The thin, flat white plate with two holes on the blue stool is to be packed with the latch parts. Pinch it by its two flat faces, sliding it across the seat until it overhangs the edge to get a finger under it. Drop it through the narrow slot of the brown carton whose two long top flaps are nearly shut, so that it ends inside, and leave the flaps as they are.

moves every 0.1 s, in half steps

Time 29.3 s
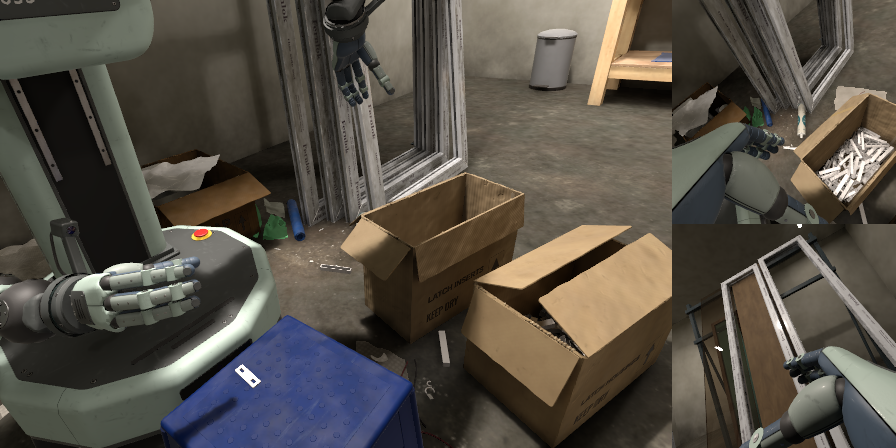C530 R458557330594500535532456416080t513490603i518589604m503590605r489590602e360537313 L513538425546589494540474412080t513510603i518411604m503411605r489410602e502433431

hold
R492498491 L500498500
R480494479
R462490460
R448488445
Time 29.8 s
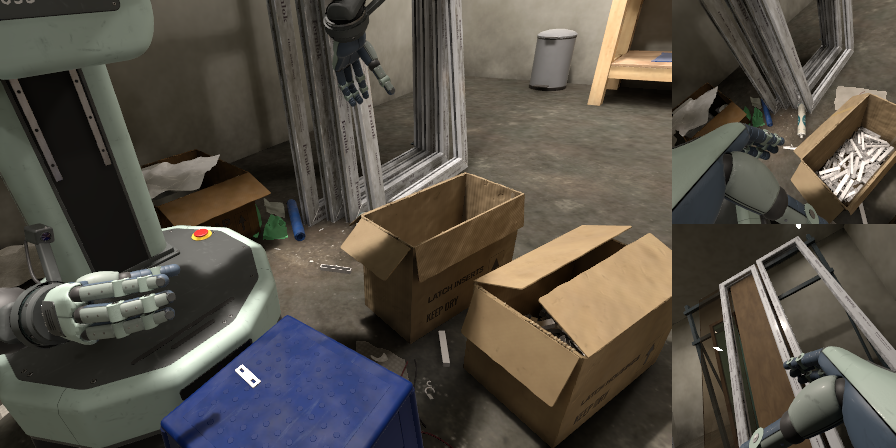C530 R454556326594500535532456416080t513490603i518589604m503590605r489590602e357534310 L513538425546589494540474412080t513510603i518411604m503411605r489410602e502433431

R448488441
R455490450 L497500501
R466492464
R476494475
R487496487
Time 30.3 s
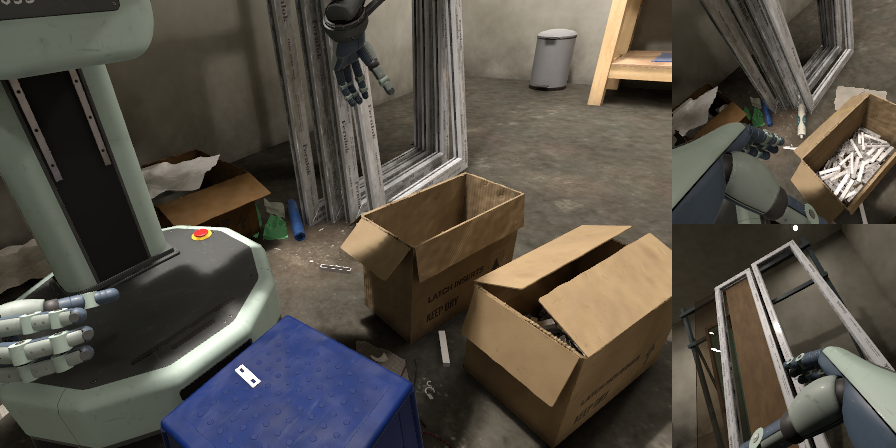C530 R444553314594500535532456416080t513490603i518589604m503590605r489590602e349526305 L513538425546589494540474412080t513510603i518411604m503411605r489410602e502433431

hold
hold
hold
R500504500e494506504 L500504500
R500516500e495518503 L500516500e500518500
R497532501e497534501 L499532502e500534500
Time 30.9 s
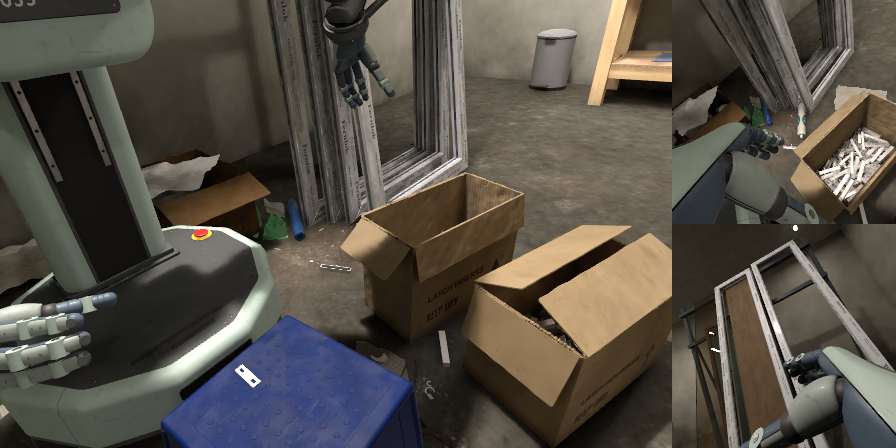C530 R443554313594500535532456416080t513490603i518589604m503590605r489590602e348528305 L513539425546589494540474412080t513510603i518411604m503411605r489410602e503435431

R499546502e501546503 L499546502e503546497
R500552500e504550506 L499552502e504550493
R500548500e503546503 L500548500e504548495
R499542502e502542501 L497544501e501544498
R497540501e501542498 L497540501e500542500
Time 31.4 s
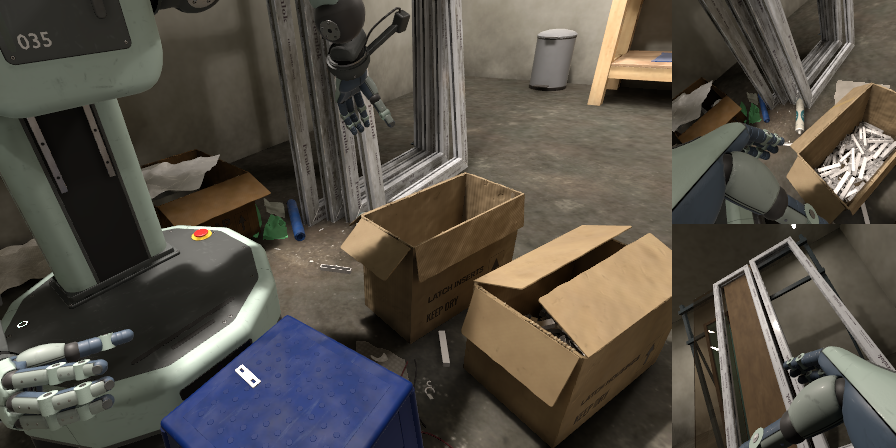C530 R443568313594500535532456416080t513490603i518589604m503590605r489590602e349540306 L513552425546589494540474412080t513510603i518411604m503411605r489410602e503447430

R500540500e501542498 L499540502e500542500
R500532500e497536495 L500532500e496536505
R500516500e496524494 L500518500e494522506
hold
hold
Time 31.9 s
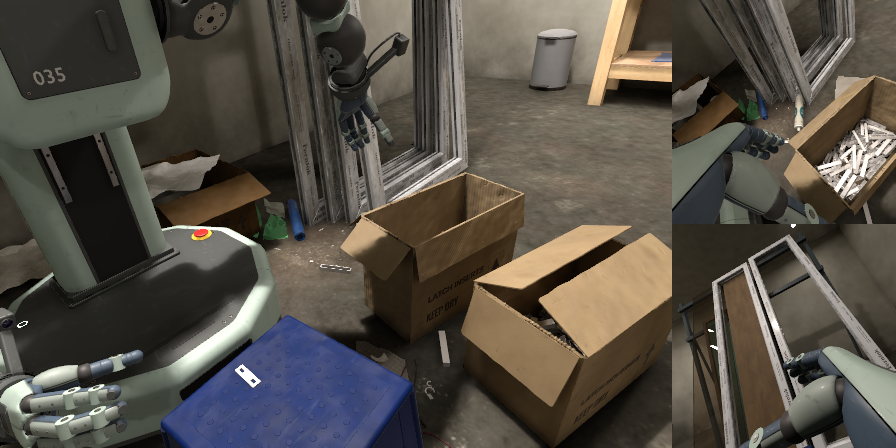C530 R443574313594500535532456416080t513490603i518589604m503590605r489590602e348547305 L513559425546589494540474412080t513510603i518411604m503411605r489410602e502454431

hold
hold
hold
Lm500502500
Li498500500m500517498r500511501
Li496500500m500540486r500539494
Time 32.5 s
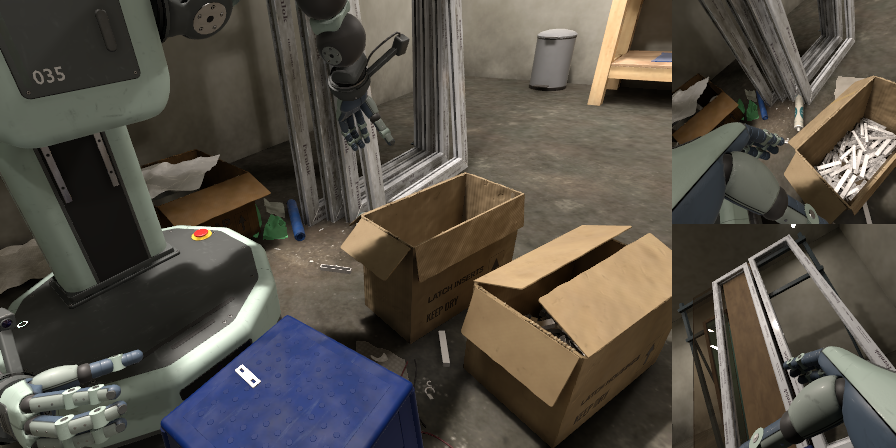C530 R443574313594500535532456416080t513490603i518589604m503590605r489590602e348547305 L513559425546589494540474412080t513510603i517411604m503415605r489412602e502454431

Li496500500m501548466r501552474
Li497500500m502535461r502542458
Lm502515471r502520460
hold
Lm500500496
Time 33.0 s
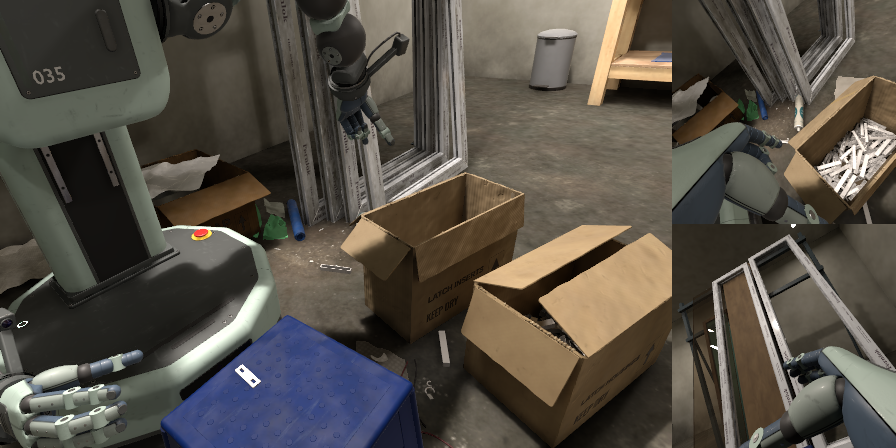C530 R443574313594500535532456416080t513490603i518589604m503590605r489590602e348547305 L513559425546589494540474412060t513511603i513411604m505463564r492466559e502454431

Lt500499500r500500497
L489504488497504501500t500496501i500503501m500500499
L478510470493510502500t500495501i500504501
L465518446488516505500t500493501
L452526428485522508500i500505501
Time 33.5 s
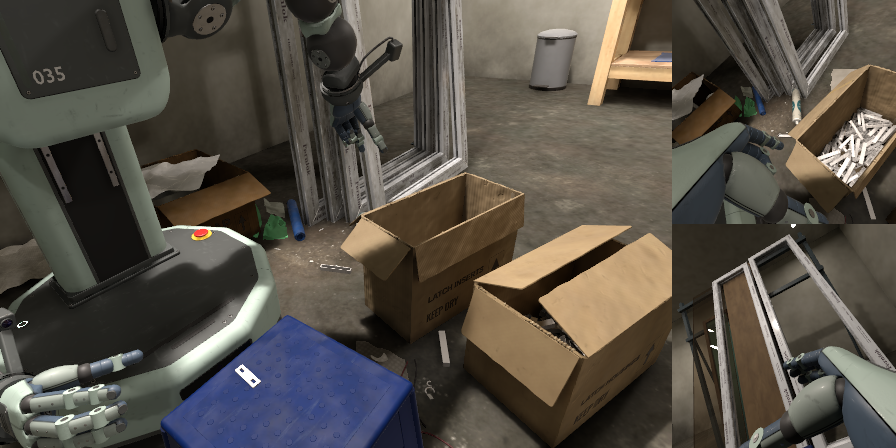C530 R443574313594500535532456416080t513490603i518589604m503590605r489590602e348547305 L509561419544589487535470411053t513505604i513415605m505463562r492466556e502455427

L445530417482526509500t500495501i500506501
L444530414482526511500t499500500i500501500
L444530414480526510500t500498500i500502500e500524448
L444528412480526510500t500490501i500509501m500500498r500500498e498526447
L444526412480526510500t500500499i499501500m499500500r500501500e493528445
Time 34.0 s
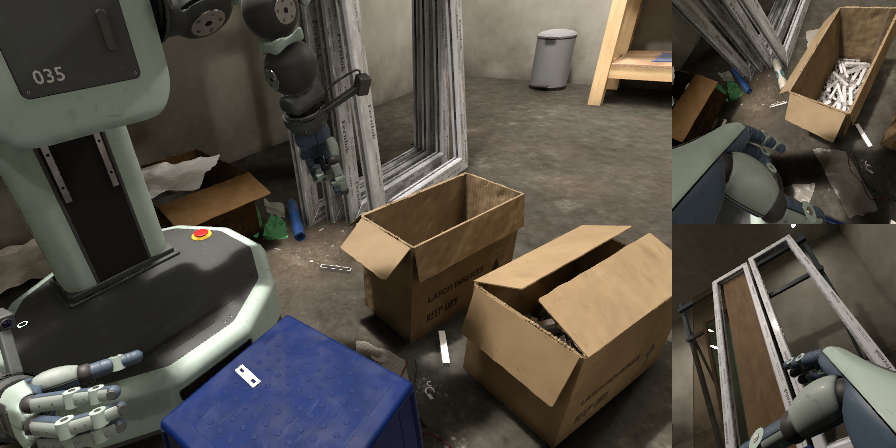C530 R443574313594500535532456416080t513490603i518589604m503590605r489590602e348547305 L494569396531588464517458411045t513500605i513421606m505463562r492466555e502460412

L444524412480526510500t500502500m500500501r500500501e490524446
L444524412480528508500t500505499m500500501r500500501e490526448
L444524412482528509500
L444526412482526511500
L446524413480526510500
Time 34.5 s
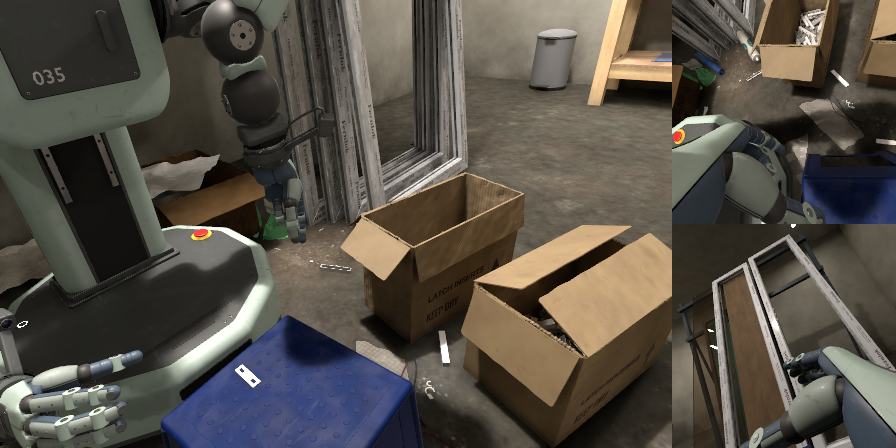C530 R443574313594500535532456416080t513490603i518589604m503590605r489590602e348547305 L479576371512582445500444417047t513502604i512420606m505463562r492466556e499467397

L446526413480526508500
L446528413480528508500
L446534415480526510500
L448538416482526511500
L455536426485522508500
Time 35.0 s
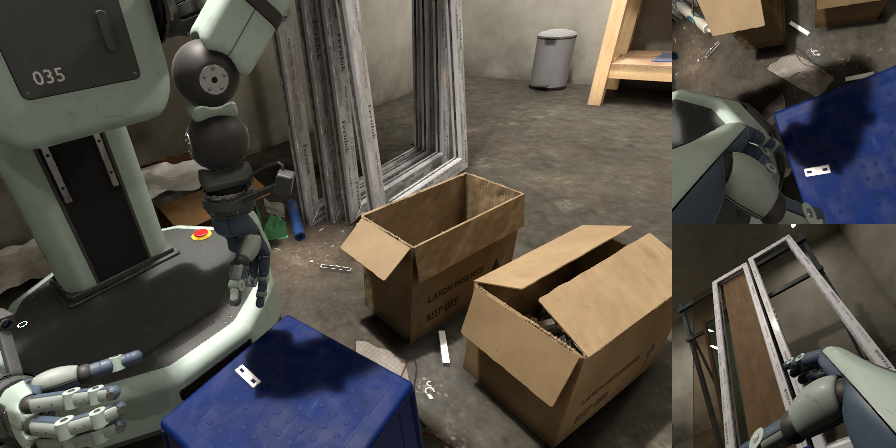C530 R443574313594500535532456416080t513490603i518589604m503590605r489590602e348547305 L466583350492573432488431428047t513502604i512420606m505463562r492466556e494478386

L464534442487518506500
L475526460490512505500
L485520476493508502500
L491510489496504501500
L497504495
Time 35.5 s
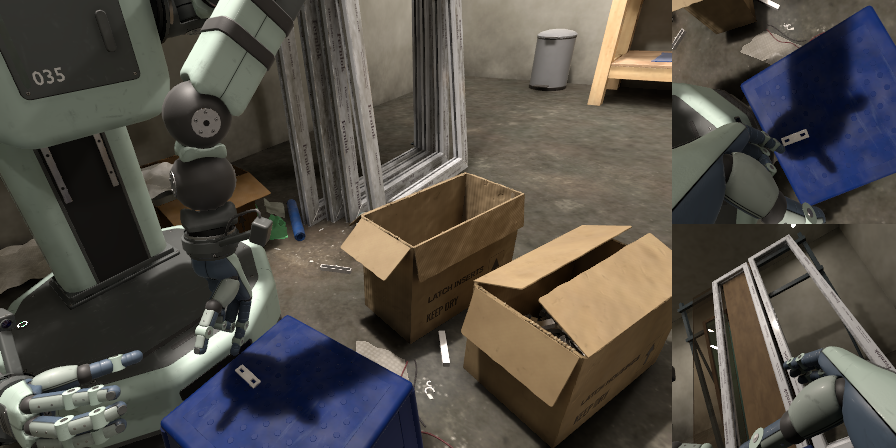C530 R443574313594500535532456416080t513490603i518589604m503590605r489590602e348547305 L458590337480566427482425437047t513502604i512420606m505463562r492466556e492485381

L500500500
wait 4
L499498502
hold
hold
L501498503
L502500501
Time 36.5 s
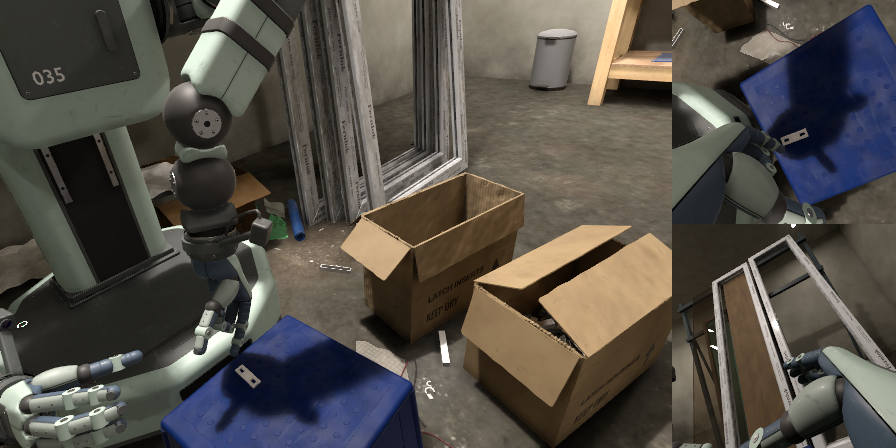C530 R443574313594500535532456416080t513490603i518589604m503590605r489590602e348547305 L458590337480566427482425437047t513502604i512420606m505463562r492466556e492485381

L505502497
L508506496
L508506496
L505506497
L505506497
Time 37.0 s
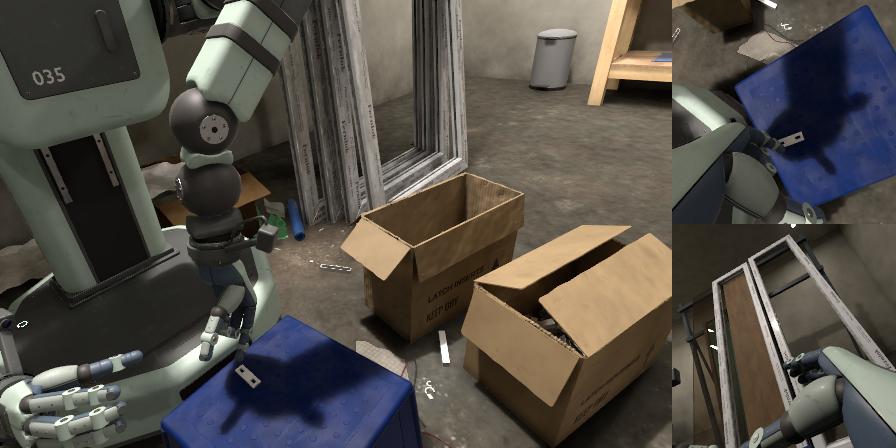C530 R443574313594500535532456416080t513490603i518589604m503590605r489590602e348547305 L459592336480566427482425437047t513502604i512420606m505463562r492466556e492486381

L507506498
L507506498
L505508497
L505508497
L504508499
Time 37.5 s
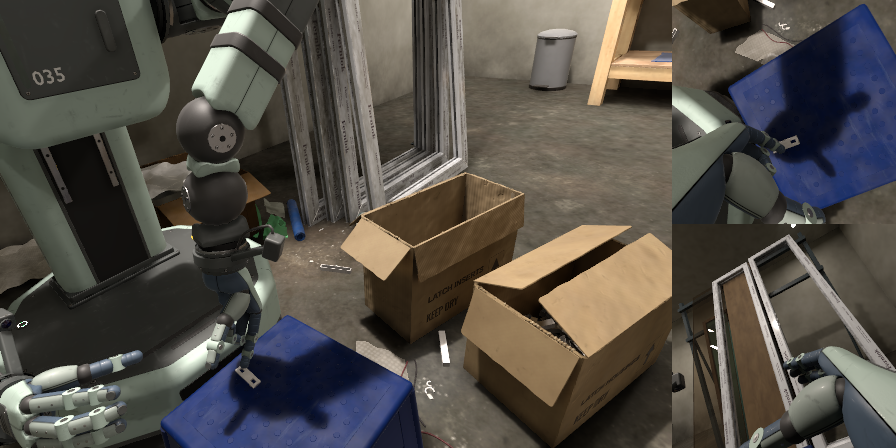C530 R443574313594500535532456416080t513490603i518589604m503590605r489590602e348547305 L461594335480566427482425437047t513502604i512420606m505463562r492466556e492488381

L503508499
L503508499
L501508498
L500508500
L497508501
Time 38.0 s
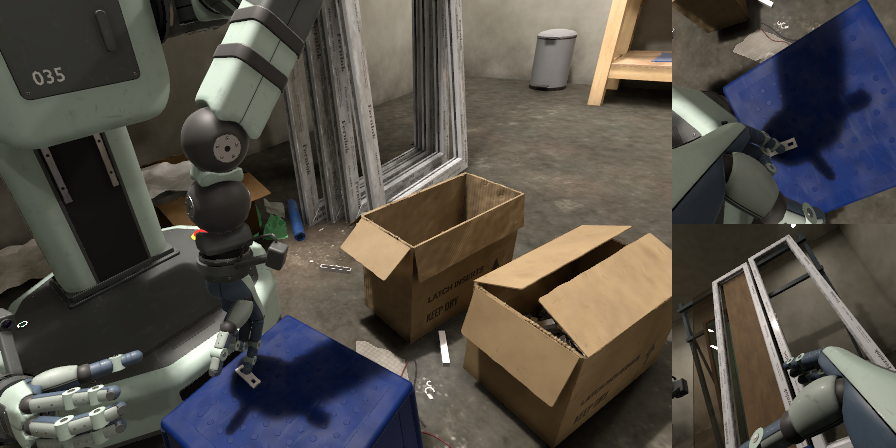C530 R443574313594500535532456416080t513490603i518589604m503590605r489590602e348547305 L461597335480566427482425437047t513502604i512420606m505463562r492466556e492490380

L499506502
L500504500
L500504500
L497506501
L499498502
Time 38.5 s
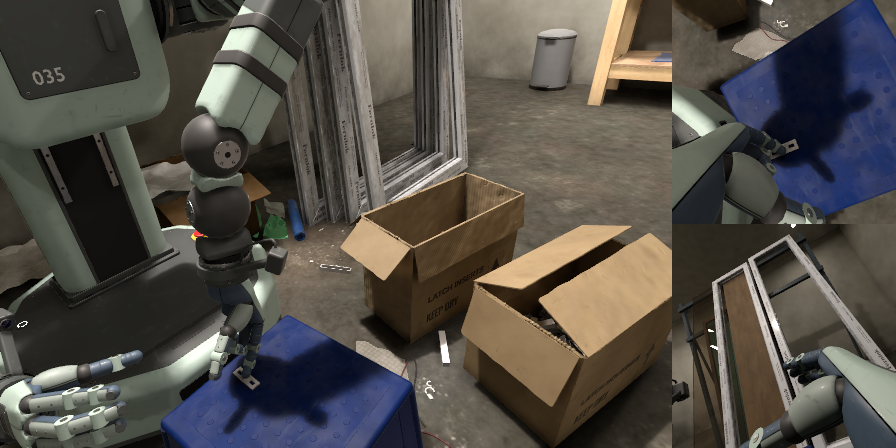C530 R443574313594500535532456416080t513490603i518589604m503590605r489590602e348547305 L461598335480566427482425437046t513502604i512423606m505463562r492466556e492491380

Li501496499
hold
hold
Li500499500
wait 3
L501502503i499498500
L503502509
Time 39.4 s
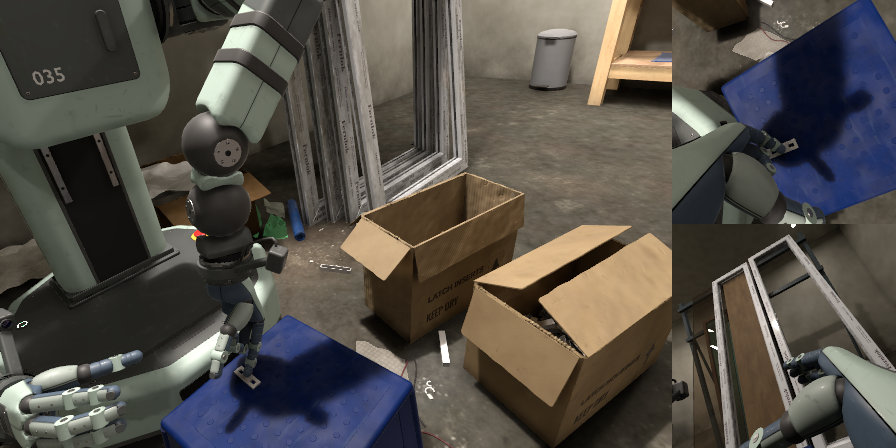C530 R443574313594500535532456416080t513490603i518589604m503590605r489590602e348547305 L461598335480566427482425437047t513502604i513421606m505463562r492466556e492491380

L505502516
L508502526
L510502533
L514500542i500495498
L515500545i500494498
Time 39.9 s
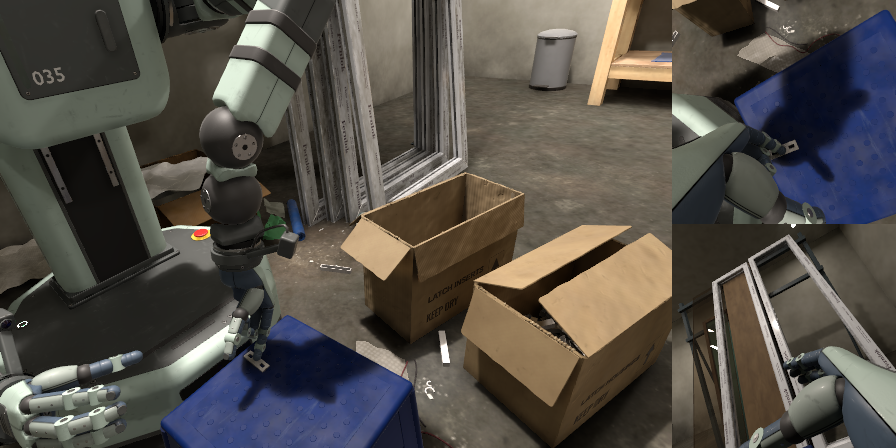C530 R443574313594500535532456416080t513490603i518589604m503590605r489590602e348547305 L464598343480566427482425437046t513502604i512422606m505463562r492466556e496490384

L514500542i500494498
L512500535
L508498526i501494499
L506498519
hold
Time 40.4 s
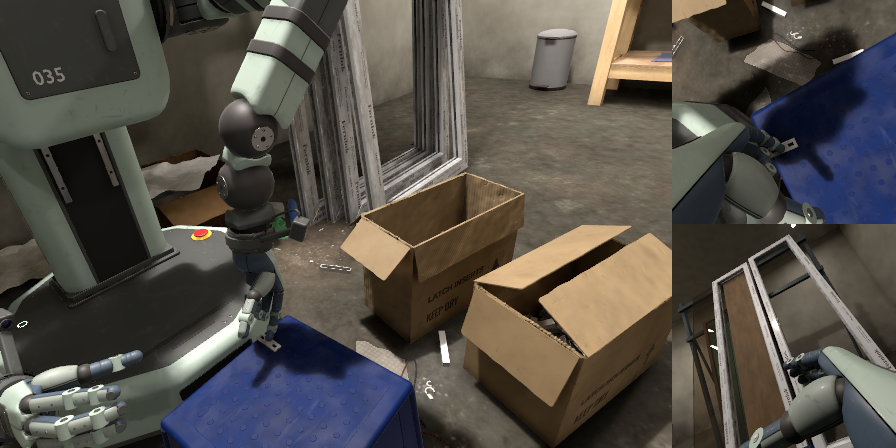C530 R443574313594500535532456416080t513490603i518589604m503590605r489590602e348547305 L466597350480566427482425437047t513502604i513419605m505463562r492466556e500489388

Li500495499
hold
hold
L494500506
L488500511i499496499
L484500511
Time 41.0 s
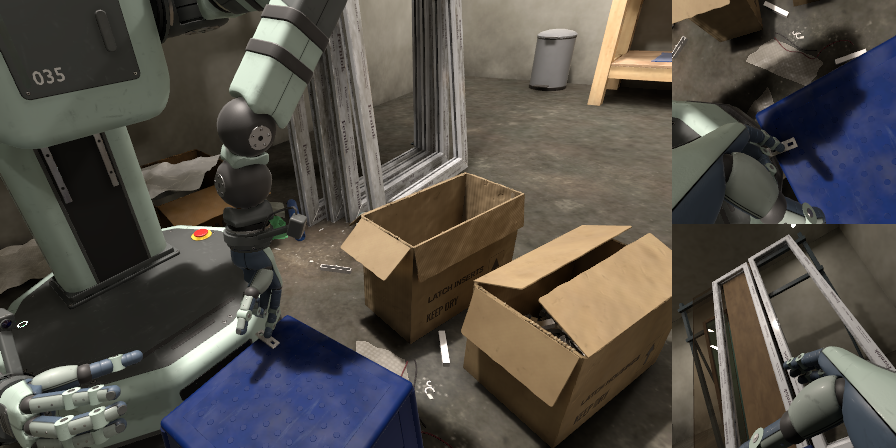C530 R443574313594500535532456416080t513490603i518589604m503590605r489590602e348547305 L465597351480566427482425437048t513502604i513418605m505463562r492466556e500489388

L484500510
L491500508
L497500503i500497500
L498496499
L497492497i500498500
